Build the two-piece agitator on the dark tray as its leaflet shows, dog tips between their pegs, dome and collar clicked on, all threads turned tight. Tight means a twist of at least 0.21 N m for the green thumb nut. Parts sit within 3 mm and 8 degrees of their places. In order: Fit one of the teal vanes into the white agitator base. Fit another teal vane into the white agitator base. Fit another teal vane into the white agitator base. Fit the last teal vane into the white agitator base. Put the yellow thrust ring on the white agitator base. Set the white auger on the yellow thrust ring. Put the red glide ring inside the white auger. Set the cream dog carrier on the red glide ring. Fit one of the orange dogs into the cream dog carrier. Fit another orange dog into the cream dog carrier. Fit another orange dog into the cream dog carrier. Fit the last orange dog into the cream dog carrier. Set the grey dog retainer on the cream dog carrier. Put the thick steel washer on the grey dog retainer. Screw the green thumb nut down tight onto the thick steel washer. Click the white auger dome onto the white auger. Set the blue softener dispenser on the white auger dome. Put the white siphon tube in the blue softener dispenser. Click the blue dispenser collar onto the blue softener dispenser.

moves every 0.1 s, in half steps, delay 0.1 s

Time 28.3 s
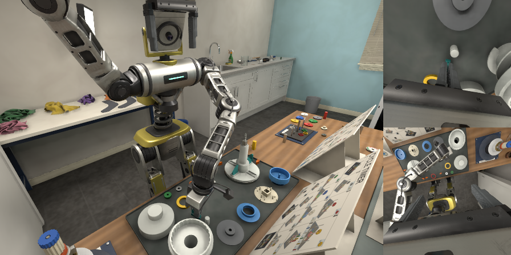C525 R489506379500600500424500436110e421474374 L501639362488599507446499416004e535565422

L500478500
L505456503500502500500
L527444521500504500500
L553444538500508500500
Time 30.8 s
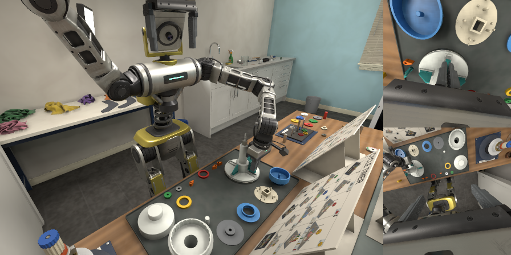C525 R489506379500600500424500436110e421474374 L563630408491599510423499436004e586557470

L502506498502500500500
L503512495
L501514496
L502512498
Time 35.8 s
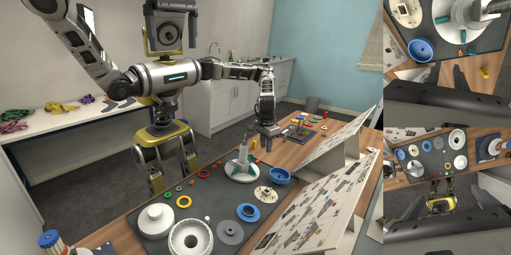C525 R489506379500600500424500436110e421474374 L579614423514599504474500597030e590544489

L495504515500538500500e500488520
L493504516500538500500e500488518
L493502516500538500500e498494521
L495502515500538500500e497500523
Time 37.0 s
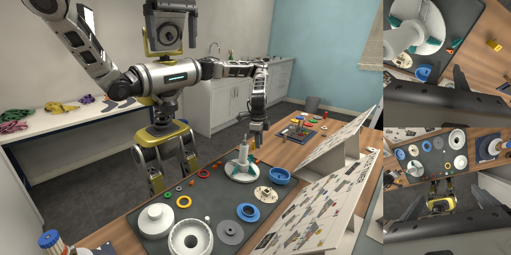C525 R489506379500600500424500436110e421474375 L575616433511599491561500580030e589541505

hold
hold
hold
L499502506500516500500
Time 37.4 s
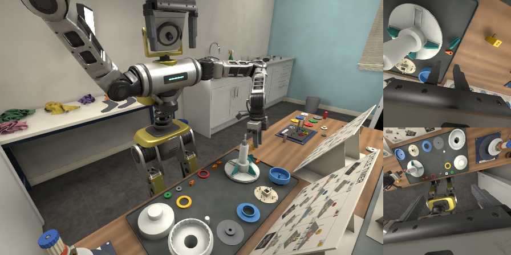C525 R489506379500600500424500436110e421474374 L575617435510599490568500573030e588541506

L495502513500532500500
L494504518500538500500
L494504518500538500500
L493502516502538500500
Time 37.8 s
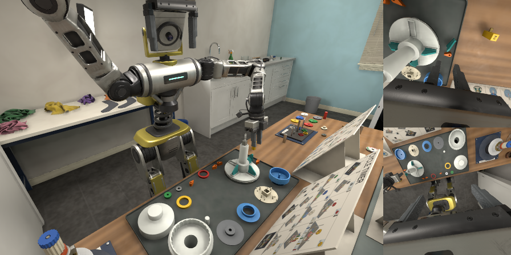C525 R489506379500600500424500436110e421474375 L574617437508599488583500556030e587541510

L493502516502538500500
L493504516500538500500
L494506518500538500500
L494516518500538500500
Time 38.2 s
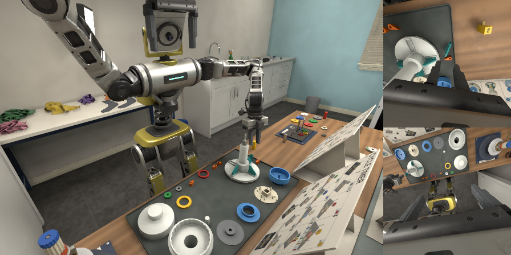C525 R489506379500600500424500436110e421474374 L573618441504599487595500530030e586541514

L495528513500534500500
L496540509500522500500
L497544505500510500500e505504485
L498530502500504500500e504502489
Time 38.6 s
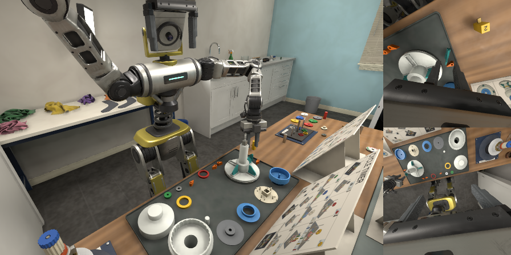C525 R489506379500600500424500436110e421474375 L571625444501599486600500509030e585542516

hold
hold
hold
L502514502
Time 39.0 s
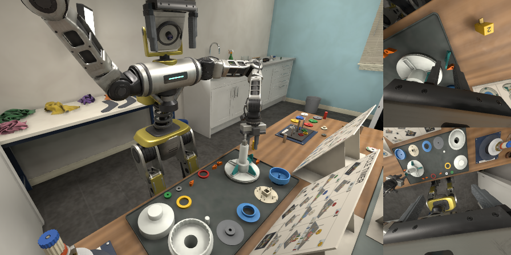C525 R489506379500600500424500436110e421474374 L571627444501599486600500508030e585542515

L501530504500498500500
L500538502
L500536500
L500534500
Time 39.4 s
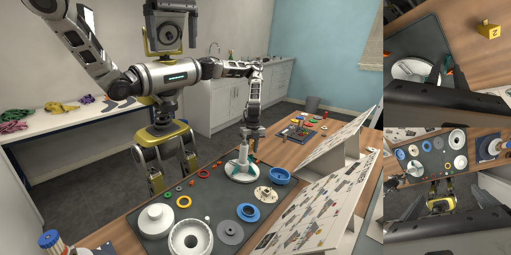C525 R489506379500600500424500436110e421474374 L572633444501599486600500509030e586544513

L500530500
L500520502
hold
hold
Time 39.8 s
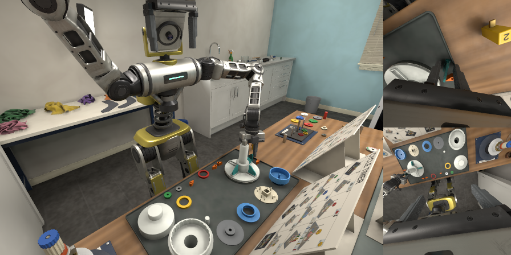C525 R489506379500600500424500436110e421474374 L571639444501599486600500509030e586546511

L500500500500500500470
hold
hold
hold
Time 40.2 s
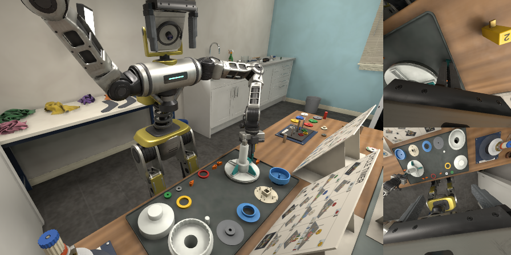C525 R489506379500600500424500436110e421474374 L571639444501599486600500509004e586546511

L500496500
L500478500
L498458498500498500500
L486446493500492500500
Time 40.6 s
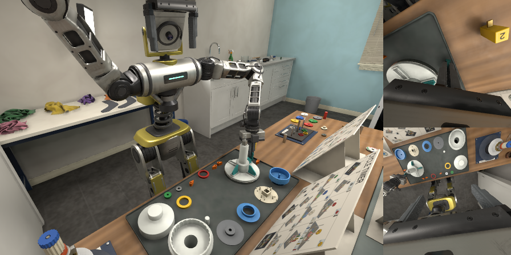C525 R489506379500600500424500436110e421474374 L571636444501599486600500509004e586545512

L472446483500482500500
L456456477500472500500
L447468470500466500500
L442472469500464500500e516504441
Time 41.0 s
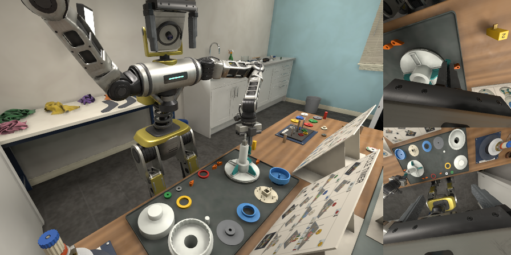C525 R489506379500600500424500436110e421474374 L564625440504599486597500525004e586544511

L442474469500464500500
L442472469500462502500
L442476469500462502500
L449490474500466500500
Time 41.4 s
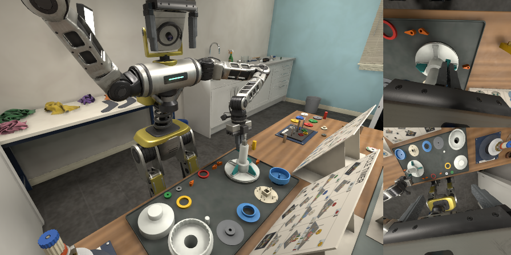C525 R489506379500600500424500436110e421474375 L553620434507599488588500548004e590545498

L459510478500474500500
L475530487500484502500
L491542496
L500546500
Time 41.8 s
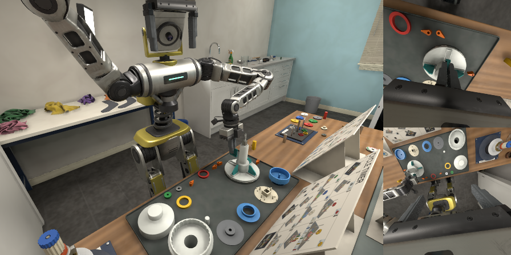C525 R489506379500600500424500436110e421474375 L544623430509599490577500564004e589550485

L500540500
L500524500
hold
hold
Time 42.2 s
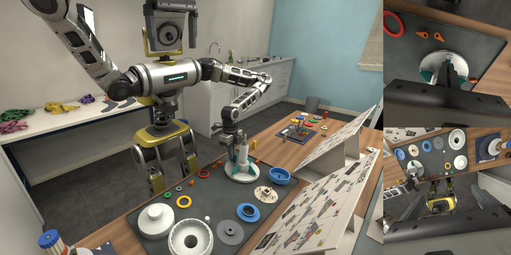C525 R489506379500600500424500436110e421474375 L544629430509599490577500564004e588554484

hold
L500506502500500498500
L501514504
L501516504500500498500
L500514502
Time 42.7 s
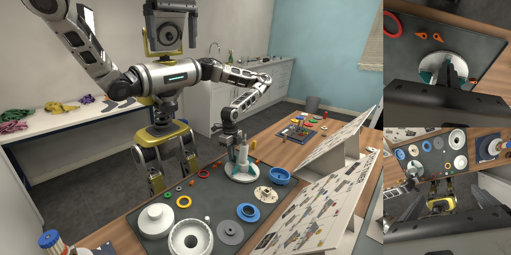C525 R489506379500600500424500436110e421474375 L545631430510599489577499564004e588555485

L500514500
L500514500
hold
L500504500
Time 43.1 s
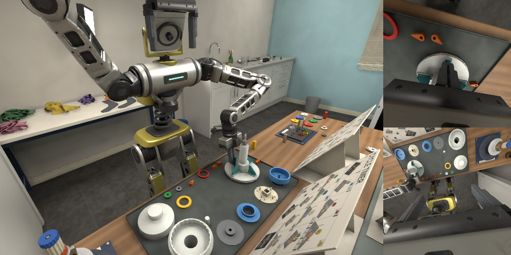C525 R489506379500600500424500436110e421474375 L545634430510599489577499564004e588557484

hold
hold
L500504500500500500516
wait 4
L500500500
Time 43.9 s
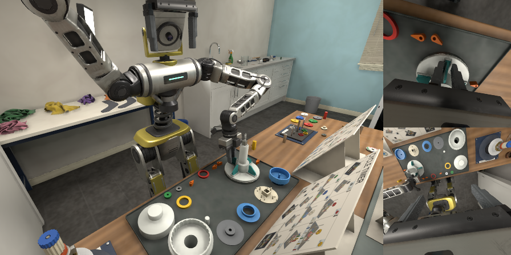C525 R489506379500600500424500436110e421475374 L544634430510599489577499564020e588557484

L500488500
L500466500
L500448500500500500540
L500440500502500500540
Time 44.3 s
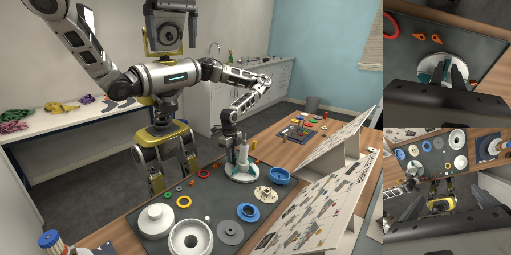C525 R489506379500600500424500436110e421474375 L544631430510599489577499564020e588555485

L487442488505498503540
L465452469510494510522
L444472450518490517500
L431498437523488520500e475510393
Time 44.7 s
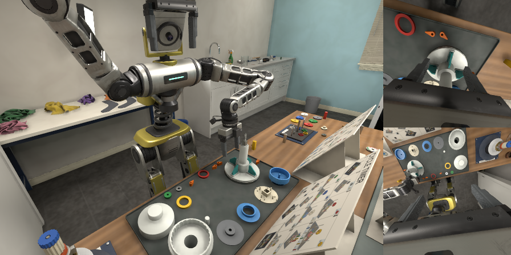C525 R489506379500600500424500436110e421474375 L541619427507600493575499566080e589551480

L422514431523486522500
L419518429523486524500
L419518429522486526500
L421518429520486526500
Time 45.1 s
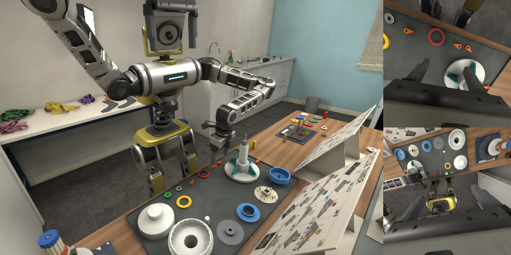C525 R489506379500600500424500436110e421474374 L525620413491599511569498573080e581555457

L421518429520486524500
L421518429518486525500
L421516427518486527500
L421516427518486527500
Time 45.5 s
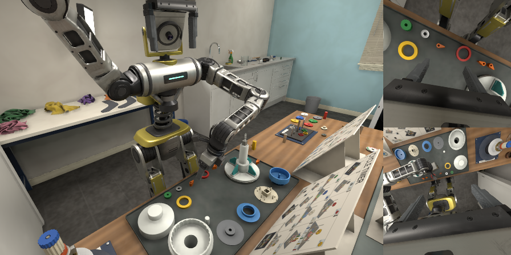C525 R489506379500600500424500436110e421474374 L507624397471593524561499580080e567563441

L423520428516486527500
L428524431514486526500
L446530446510490518500
L471540471504494509500
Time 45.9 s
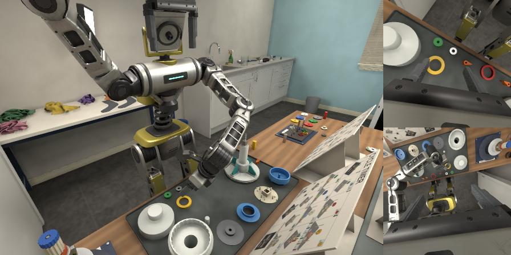C525 R489506379500600500424500436110e421474374 L493627384452582531553499585080e547569429

L492538491
hold
L502506500
hold
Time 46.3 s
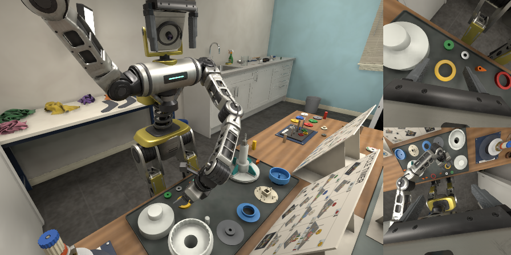C525 R489506379500600500424500436110e421474374 L487634378445577532550500587080e539571426

hold
L500512500500500502500
L500524500
L500528500
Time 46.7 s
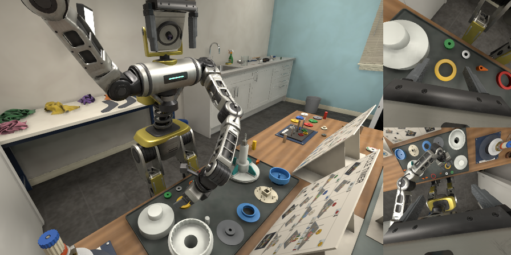C525 R489506379500600500424500436110e421474374 L487636378445577532550500587080e538572426

L500526500
L500516500
hold
hold
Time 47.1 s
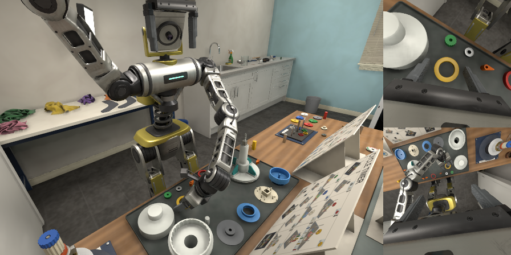C525 R489506379500600500424500436110e421474374 L486640378445577532550500587080e534573426

L500500500500498500460
L500500500500498500460
L500500500500500500460
L500500500500502500490
L500496500500500500490
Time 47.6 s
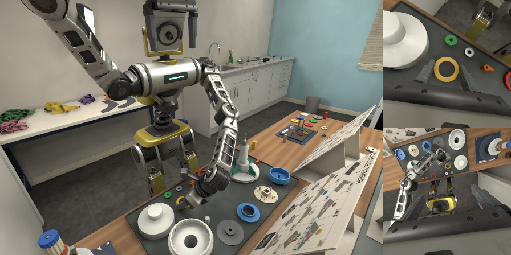C525 R489506379500600500424500436110e421474374 L487640378444577531549500587057e535573426

L500476500500500500490
L502452502
L509424506500498500500
L519408510
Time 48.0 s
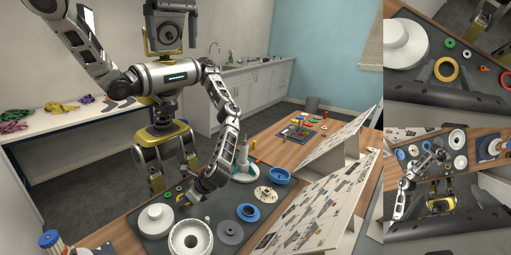C525 R489506379500600500424500436110e421474374 L487635378445577532550500587057e538572427

L535406521500496502500
L550412532500494502500
L566426543500492502500
L576440549502492500500
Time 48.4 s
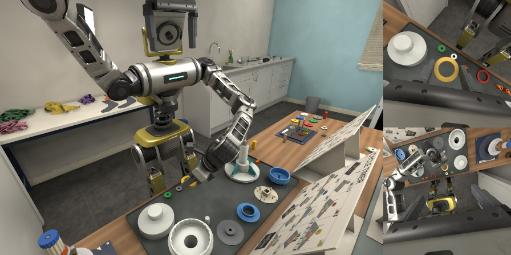C525 R489506379500600500424500436110e421474374 L494615382444577529546501589057e555566432

L583448552502492500500
L585454553502492502500
L585456555502492502500
L585458553500490500500
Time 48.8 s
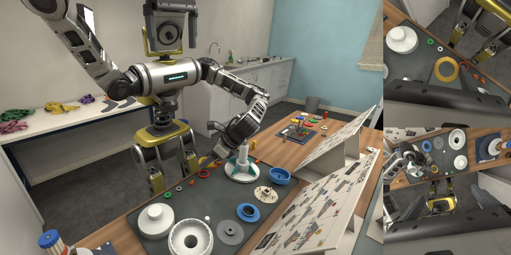C525 R489506379500600500424500436110e421474374 L509605392442578526541501591057e572561446

L587458553500490500500
L587456553502492502500
L585456553502492502500
L585456553502490500500
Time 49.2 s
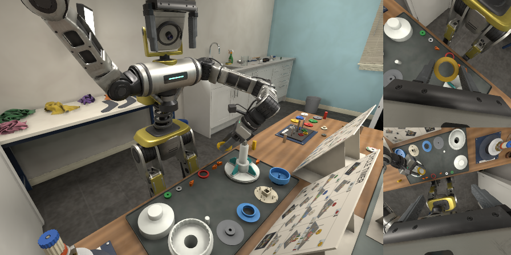C525 R489506379500600500424500436110e421474374 L530594405440577521534501594057e583556463

L583458552500490500500
L576464547500492500500
L557492535
L533516522502498500500
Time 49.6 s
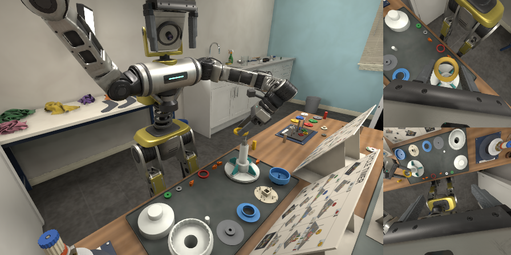C525 R489506379500600500424500436110e421474374 L547585417438577516527501596057e589551479

L514520509502498500500
hold
hold
hold
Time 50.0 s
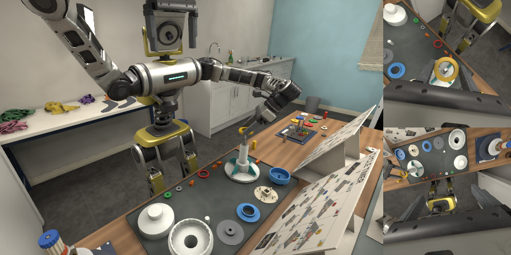C525 R489506379500600500424500436110e421474374 L552587419438577516525500597057e589552482

L500514498
L500530498500500502500
L500550500
L500560500
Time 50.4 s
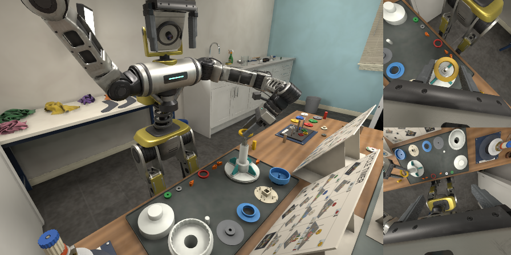C525 R489506379500600500424500436110e421474374 L552590419438577516525500597057e588553482

L500552500e498512498
L500538500
L500524500
L500516500
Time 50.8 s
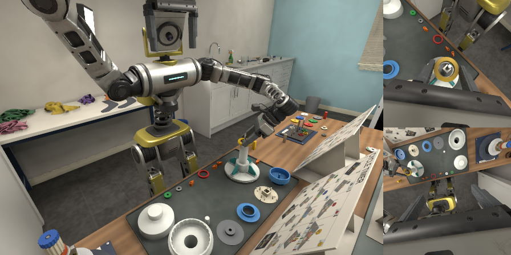C525 R489506379500600500424500436110e421474374 L552601419438576516525500597057e588556482

L500514500
L500514500
hold
L500502500
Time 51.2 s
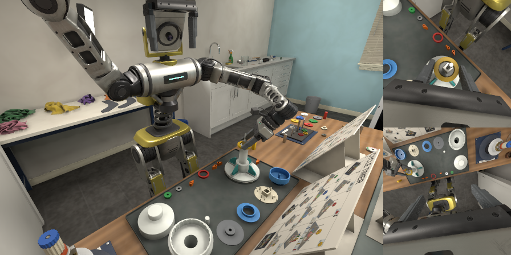C525 R489506379500600500424500436110e421474375 L552605419438577516525500597057e587558482

hold
hold
L500520500
L500540500
L500556500
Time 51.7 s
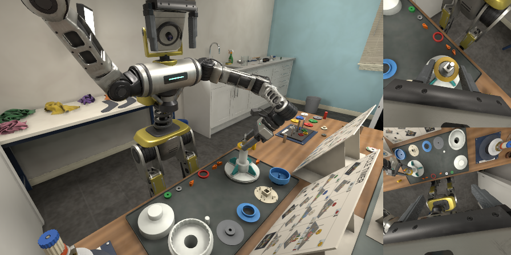C525 R489506379500600500424500436110e421474375 L552607419438577516525500597057e587558482

L500564500
L500562500
L500552500
L500538500
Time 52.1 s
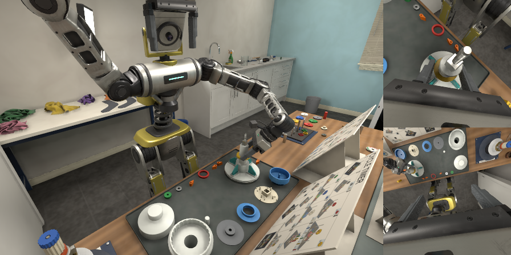C525 R489506379500600500424500436110e421474375 L552620419438576516525500597057e585563481

L500524500
L500512500
hold
hold
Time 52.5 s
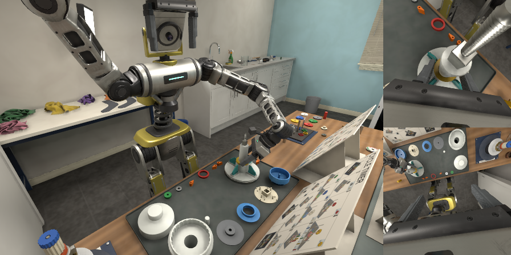C525 R489506379500600500424500436110e421474374 L552625419438577516525500597057e584566480

R498516482500500500460 L500502500500500500513
R498534462500498500460 L500498500
R498552441500498500460 L500480498
R497564429500498500460e486530464 L502454500
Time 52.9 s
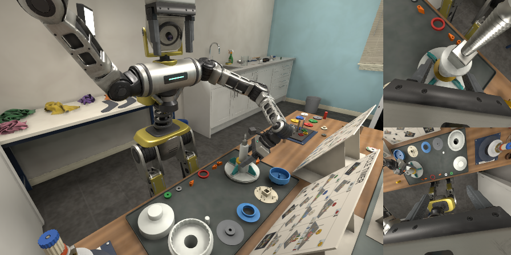C525 R489509375500600500424500435074e420476372 L552625419438577517525500597070e584566480

R495570421500496500466e486534464 L504430501
R493572420e488536464 L506414501500500498500
R495574421500496500500e490538463 L515406501499498496500
R496578423e493538467 L525404503499496496500
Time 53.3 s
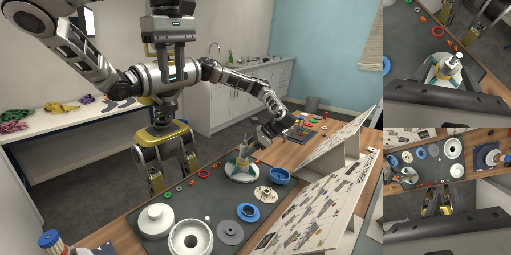C525 R488522361500600500425500433032e417484364 L552614419438577516525500597070e586560482

R497580427e493542467 L546410506500494492500
R495582429498498498500e496554460 L566424511499492486500
R496586433498496498500 L585446515496488482500
R495590438500496500500e499556467 L594468521496486480500
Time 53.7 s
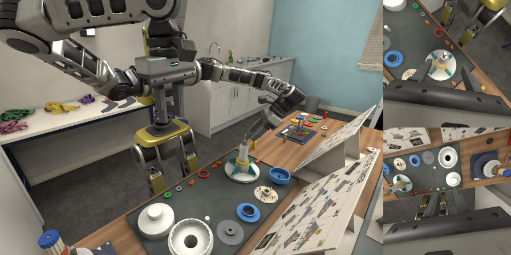C525 R487539345500600500426500432032e416494356 L560594420442581513522499598070e589551486

R498592443e502556469 L592480540497484476500
R497596449500498500500 L578484561498482472500
R497598456 L556482580498480470500
R496600460498498498500e504554479 L534480593498482470500
